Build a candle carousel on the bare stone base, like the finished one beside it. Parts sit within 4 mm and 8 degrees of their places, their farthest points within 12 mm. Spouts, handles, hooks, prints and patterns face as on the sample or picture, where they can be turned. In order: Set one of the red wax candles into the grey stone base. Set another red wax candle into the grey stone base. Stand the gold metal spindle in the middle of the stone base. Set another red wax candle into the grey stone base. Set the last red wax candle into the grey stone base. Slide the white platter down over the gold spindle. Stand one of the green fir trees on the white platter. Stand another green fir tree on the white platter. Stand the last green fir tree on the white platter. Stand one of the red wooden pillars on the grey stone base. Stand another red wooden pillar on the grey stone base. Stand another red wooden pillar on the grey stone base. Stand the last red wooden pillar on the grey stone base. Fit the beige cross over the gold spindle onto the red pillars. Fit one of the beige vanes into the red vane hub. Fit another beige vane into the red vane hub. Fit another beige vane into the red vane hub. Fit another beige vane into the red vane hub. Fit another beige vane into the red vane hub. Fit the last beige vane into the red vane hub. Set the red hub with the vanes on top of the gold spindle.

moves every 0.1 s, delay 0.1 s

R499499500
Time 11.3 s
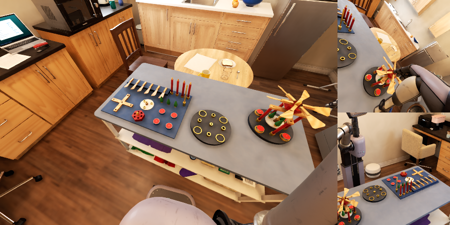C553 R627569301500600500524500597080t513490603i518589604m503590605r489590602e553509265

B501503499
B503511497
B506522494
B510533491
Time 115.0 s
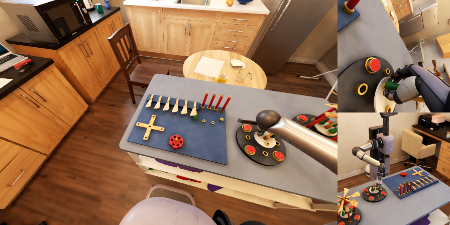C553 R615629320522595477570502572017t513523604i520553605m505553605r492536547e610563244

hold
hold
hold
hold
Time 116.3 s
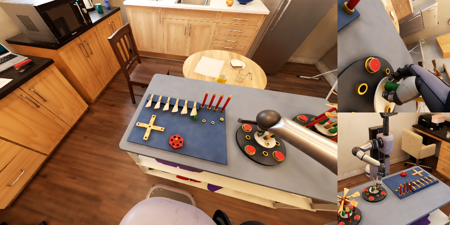C553 R615629320522595477570502572026t513519605i520557605m505557606r492536548e610563244

R497496501t500496500i500506500m500506500r500499505
R494490503t500495500i500506500r500499504
R483486507501502501500r500499504
R468488512502505503500
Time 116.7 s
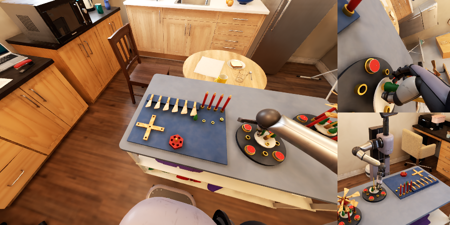C553 R614627321522595477570502572034t513516605i520563605m505563606r492534554e610563244

R452492517504508504500
R440496521506510505500
R434499523507511505500e482495545
R431501524507512505500e478498548
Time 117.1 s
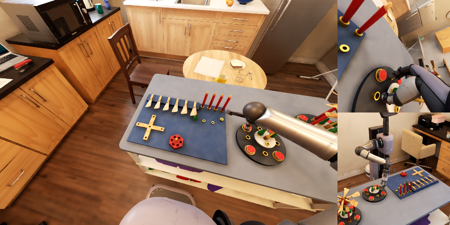C553 R599625327515597480576501565036t513515605i520564605m505564606r492533555e607559253

R431503524507512505500e473501550
R431503525508512505500e470502548
R431504526508512505500e465503548
R431504526508512505500e461504546
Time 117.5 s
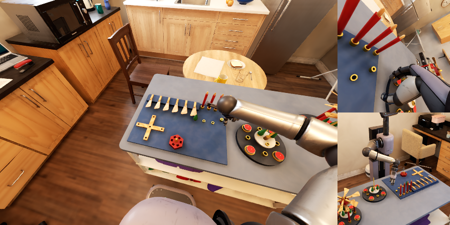C554 R576626335508599487584501554036t513515605i520564605m505564606r492533555e599559269

R432504526508511504500e458508544
R432502527509511504500
R438501524508510503500
R448501519507509503500
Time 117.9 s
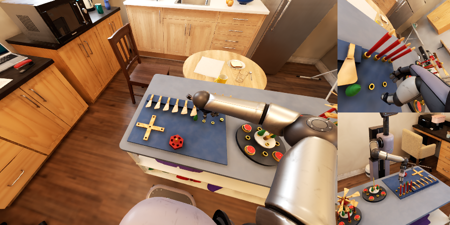C554 R554628345502600495591500543036t513515605i520564605m505564606r492533555e586562285

R464500512505506502500
R480500506
hold
R498499500
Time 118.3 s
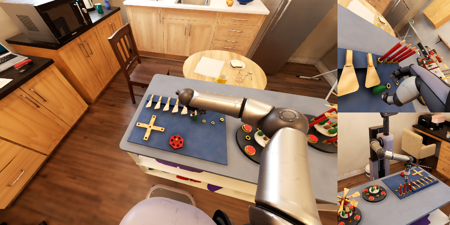C554 R542628349500600501593500536036t513515605i520564605m505564606r492533555e575563292

R500499500500500500500
hold
hold
R499499499
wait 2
R499509499e499507501
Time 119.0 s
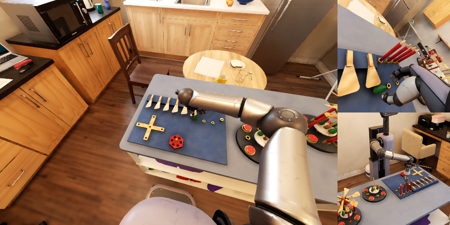C554 R542628350499600501593500536036t513515605i520564605m505564606r492533555e574563292

R499519500499500499500e497512502
R500526500e496517503
R500525500t500505500i500496500m500495500
R499523499t500506500i500495500m500494500
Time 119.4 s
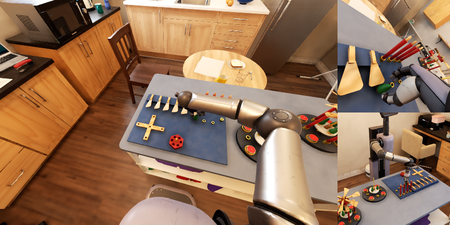C554 R542633350500600500593500536036t513515605i520564605m505564606r492533555e573565293

R499520499i500495500
R499513499t500505500i500495500m500494500
Rt500505500i500495500m500494500
Ri500495500m500494500
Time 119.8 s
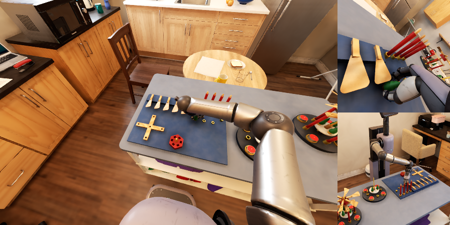C554 R542640350500600500593500536023t513521605i520557605m505557606r492533555e572569294

Rt500502500i500495500m500494500
Rt500499500i500495500m500499499
Rt500504499i500499500m500497499
Rt501510498i499498499m500496498r500500499
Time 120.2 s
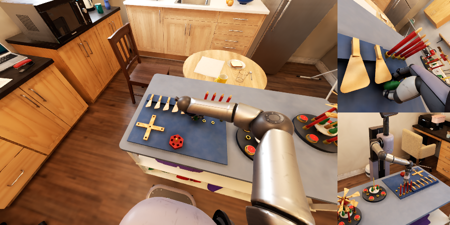C554 R542640350500600500593500536020t513521605i520553606m505553606r492533555e572569294

Rt501514497i499497499m500495498r500500497
Rt501510497
hold
Rt500509498r500500498
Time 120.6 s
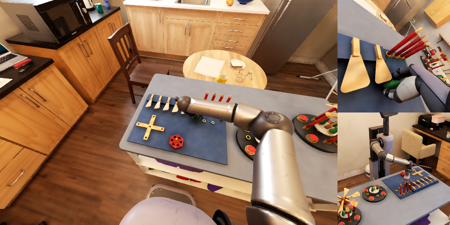C554 R542640350500600500593500536018t513523605i520554606m506554606r492534553e572569294

Ri499496498r500500498
hold
Rr500500498
R500496500
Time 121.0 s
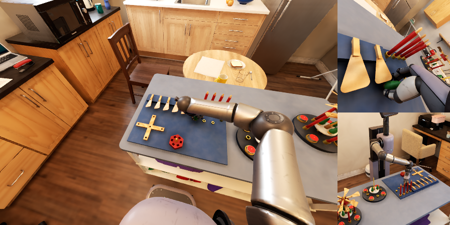C554 R542640350500600500593500536018t513523605i520554605m506553606r492534551e572569294

R500490499r500500498
R507485495500501500500
R518485488501502500500
R532486479501503500500r500501499e531491482
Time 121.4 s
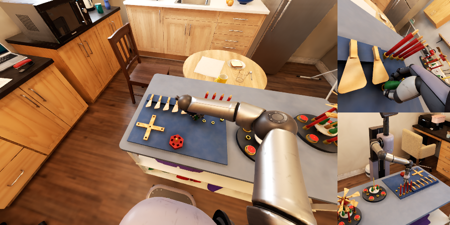C554 R543637349500600500593500536018t513523605i520554605m506553606r492534549e573568293

R544488471500504500500e540491474
R551488466500505500500e547491465
R554488462500505500500t500511497r499501499e545490461
R554489461500505499500t501512497i500496499m499494498e544492456
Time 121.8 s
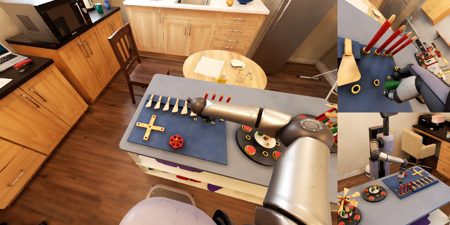C554 R557634340500600500595500531018t513523605i520554605m506553606r492535548e585565285

R553490461500505499500t501513496i499495499e541493452
R553491461499505499500r500501499e537496450
R553491461499505500500e534498446
R554491462499505500500t500511497m500493497e531500442
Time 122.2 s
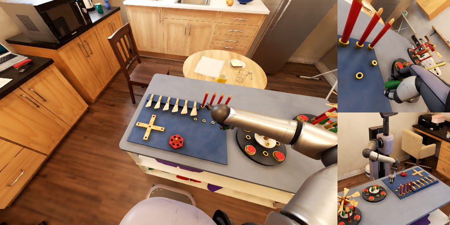C554 R576630327501600500597499526017t513524604i520554605m505554606r491536547e599562270

R554492462500505500500e527503439
R555493463500505499500e521507440
R556493465500506499500
R557493469499506499500
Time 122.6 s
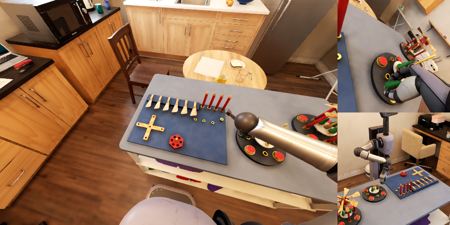C553 R594628314500600500598500521017t513524604i520554605m505553606r491536546e609563250

R559492475499505500500
R555494484500504500500
R546496494500503500500
R531499501
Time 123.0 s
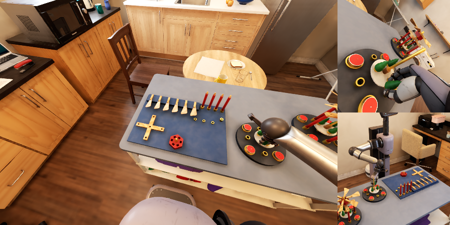C553 R613626306500600500599500515017t513524604i520554605m505553606r491536546e611566233

R516499503
hold
hold
hold
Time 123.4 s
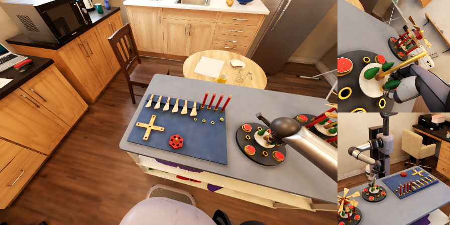C553 R619626307500600500599500514017t513524604i520554605m505553606r491536546e612567230

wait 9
R499500500500500499500
R498500501501500498500
R498502501t499511497
R498504501501500499500
